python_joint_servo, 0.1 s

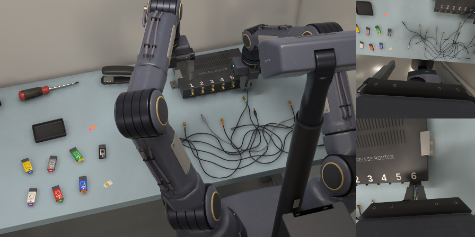R joints -12 56 -8 73 -13 49 15, 604 -123 36, 10 6 -99, 1 -100 -6, 7. L joints -23 8 -1 87 -18 93 22, 392 183 347, 0 0 -100, 0 -100 0, 110. Torso joints 535. Camera -687 410 1446, 64 -15 -75, -24 -97 -1
right.servo_j([-0.213, 0.973, -0.148, 1.266, -0.231, 0.855, 0.261])
right.gripper.move(0.007)
left.servo_j([-0.402, 0.134, -0.024, 1.522, -0.321, 1.617, 0.385])
left.gripper.move(0.110)
torso.move(0.535)

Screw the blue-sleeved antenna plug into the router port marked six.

right.servo_j([-0.063, 0.944, -0.021, 1.283, -0.129, 0.816, 0.123])
right.gripper.move(0.000)
